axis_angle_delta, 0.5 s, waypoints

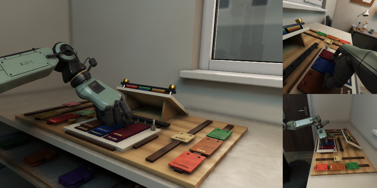R 479 -236 37, 35 -11 -93, -30 -95 0, 31, tips 21 21 132, 22 91 132, 8 53 78, -13 50 70. Camera -167 -533 277, 93 31 -20, 32 -95 3

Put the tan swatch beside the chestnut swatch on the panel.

position: -0.1 -1.1 2.4; gripper: 3.5; thumb: -0.2 -0.3 0.3; index: -0.1 0.2 0.5; middle: 0.0 -0.1 1.0; ring: 0.0 -0.2 0.9
